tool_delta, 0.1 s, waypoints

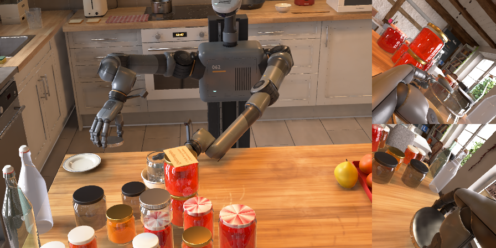R -294 769 1538, -5 99 -12, -54 -12 -83, 77, tips 17 1 124, 28 95 125, 6 95 125, -17 92 121. L -119 820 1445, -92 13 -38, -37 10 92, 96, tips 16 13 122, 29 -106 124, 6 -107 125, -18 -109 120. Camera 910, -2 42 91, 100 4 0

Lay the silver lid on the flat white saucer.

R472500513502499507485t504538497i498476500m500489499r500500500 L500501497499499501500t500500500i500500500m500500500r500502501
